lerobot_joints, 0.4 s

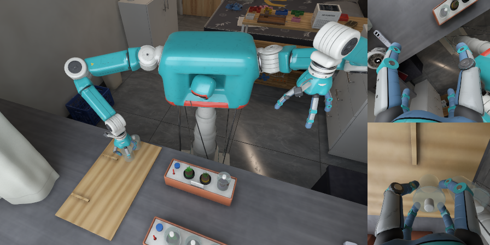R joints 51 85 -85 123 70 -58 -69, 310 -391 66, -1 0 -100, -57 82 0, 56, tips 0 -34 124, 35 0 123, 0 36 124, -35 0 123. L joints 101 75 -58 100 -62 115 -34, 389 302 502, 0 0 -100, 0 -100 0, 126, tips 0 73 123, 73 0 123, 0 -73 123, -73 0 123. Torso joints 480. Base. Camera 911 19 967, -67 -12 -73, -12 99 -4
{"right_j1.pos": 51.3, "right_j2.pos": 85.2, "right_j3.pos": -84.7, "right_j4.pos": 123.5, "right_j5.pos": 69.8, "right_j6.pos": -58.2, "right_j7.pos": -69.4, "right_grip.pos": 44, "right_thumb_x.pos": 0.0, "right_thumb_y.pos": -33.9, "right_thumb_z.pos": 123.9, "right_index_x.pos": 35.2, "right_index_y.pos": 0.0, "right_index_z.pos": 123.4, "right_middle_x.pos": 0.0, "right_middle_y.pos": 35.5, "right_middle_z.pos": 123.7, "right_ring_x.pos": -34.5, "right_ring_y.pos": 0.0, "right_ring_z.pos": 123.4, "left_j1.pos": 101.1, "left_j2.pos": 75.0, "left_j3.pos": -57.5, "left_j4.pos": 100.3, "left_j5.pos": -62.1, "left_j6.pos": 115.2, "left_j7.pos": -33.6, "left_grip.pos": 100, "left_thumb_x.pos": 0.0, "left_thumb_y.pos": 72.7, "left_thumb_z.pos": 123.1, "left_index_x.pos": 72.8, "left_index_y.pos": 0.0, "left_index_z.pos": 123.1, "left_middle_x.pos": 0.0, "left_middle_y.pos": -72.8, "left_middle_z.pos": 123.1, "left_ring_x.pos": -72.8, "left_ring_y.pos": 0.0, "left_ring_z.pos": 123.1, "t1.pos": 480.3, "forward.pos": 0.0, "left.pos": 0.0, "turn_left.pos": 0.0}

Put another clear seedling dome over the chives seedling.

{"right_j1.pos": 58.7, "right_j2.pos": 80.8, "right_j3.pos": -83.4, "right_j4.pos": 127.4, "right_j5.pos": 73.1, "right_j6.pos": -65.8, "right_j7.pos": -62.0, "right_grip.pos": 32, "right_thumb_x.pos": 0.0, "right_thumb_y.pos": -27.9, "right_thumb_z.pos": 121.9, "right_index_x.pos": 27.2, "right_index_y.pos": 0.0, "right_index_z.pos": 121.4, "right_middle_x.pos": 0.0, "right_middle_y.pos": 27.5, "right_middle_z.pos": 121.7, "right_ring_x.pos": -27.5, "right_ring_y.pos": 0.0, "right_ring_z.pos": 121.4, "left_j1.pos": 101.1, "left_j2.pos": 74.9, "left_j3.pos": -57.5, "left_j4.pos": 100.1, "left_j5.pos": -62.1, "left_j6.pos": 115.2, "left_j7.pos": -33.6, "left_grip.pos": 100, "left_thumb_x.pos": 0.0, "left_thumb_y.pos": 72.7, "left_thumb_z.pos": 123.1, "left_index_x.pos": 72.8, "left_index_y.pos": 0.0, "left_index_z.pos": 123.1, "left_middle_x.pos": 0.0, "left_middle_y.pos": -72.8, "left_middle_z.pos": 123.1, "left_ring_x.pos": -72.8, "left_ring_y.pos": 0.0, "left_ring_z.pos": 123.1, "t1.pos": 479.9, "forward.pos": 0.2, "left.pos": 0.0, "turn_left.pos": 0.0}
